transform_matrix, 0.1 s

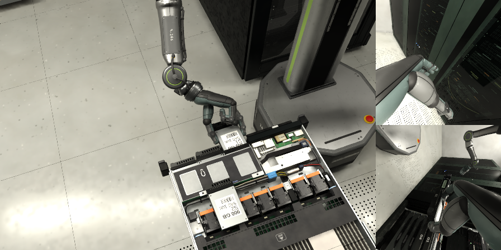R 279 -609 752, 82 -2 -57, 1 100 -1, 46, tips 19 15 148, 18 104 150, 7 54 74, -12 51 67, -26 49 60. L 646 314 882, 69 -41 -60, -42 -90 14, 114, tips 18 13 147, 25 -124 148, 5 -124 149, -15 -125 145, -33 -123 122. Camera 781 -861 1741, -50 13 -86, 32 94 -5
right matrix: -0.573 0.013 0.820 0.279 -0.002 1.000 -0.018 -0.609 -0.820 -0.012 -0.573 0.752; gripper: 0.046; thumb: 0.019 0.015 0.148; index: 0.018 0.104 0.150; middle: 0.007 0.054 0.074; ring: -0.012 0.051 0.067; little: -0.026 0.049 0.060
left matrix: 0.591 -0.420 0.689 0.646 -0.155 -0.897 -0.413 0.314 0.791 0.137 -0.596 0.882; gripper: 0.114; thumb: 0.018 0.013 0.147; index: 0.025 -0.124 0.148; middle: 0.005 -0.124 0.149; ring: -0.015 -0.125 0.145; little: -0.033 -0.123 0.122

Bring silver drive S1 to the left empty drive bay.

right matrix: -0.572 0.013 0.820 0.279 -0.002 1.000 -0.017 -0.609 -0.820 -0.011 -0.572 0.752; gripper: 0.031; thumb: 0.019 0.038 0.145; index: 0.020 0.079 0.149; ring: -0.012 0.052 0.066; little: -0.025 0.049 0.060
left matrix: 0.591 -0.419 0.689 0.646 -0.154 -0.897 -0.414 0.314 0.792 0.138 -0.595 0.882
